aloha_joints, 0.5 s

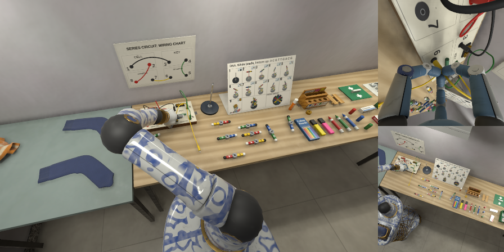R joints -51 66 -43 97 -7 13 84, 635 50 63, 49 -45 -74, 55 -51 67, 4, tips 0 -9 131, 9 5 133, -9 4 133. Torso joints 576. Base. Head -14 53. Camera 12 133 812, 58 -15 -80, -24 -97 0
[-0.891, 1.157, -0.757, 1.692, -0.129, 0.229, 1.468, 0.03, 0.000, -0.009, 0.131, 0.009, 0.005, 0.133, -0.009, 0.004, 0.133, 0.576, 0.000, 0.000, 0.000, -0.245, 0.924]

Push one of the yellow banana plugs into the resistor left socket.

[-0.879, 1.197, -0.747, 1.669, -0.118, 0.217, 1.477, 0.00, 0.000, -0.006, 0.130, 0.002, 0.001, 0.128, -0.001, 0.001, 0.128, 0.576, 0.000, 0.000, 0.000, -0.246, 0.922]
